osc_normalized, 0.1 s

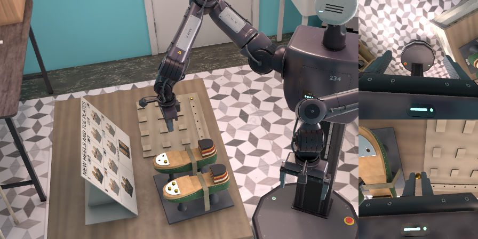R 303 -520 995, 0 0 -100, -75 -66 0, 12. L 511 34 1109, 0 0 -100, 0 -100 0, 110. Base. Camera 1447 171 2241, -64 -36 -67, -43 90 -8

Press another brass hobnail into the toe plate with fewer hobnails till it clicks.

[0.143, 0.027, 0.009, 0.000, 0.000, 0.000, 1.00, 0.000, 0.000, 0.000, 0.000, 0.000, 0.000, -1.00, 0.000, 0.000, 0.000]
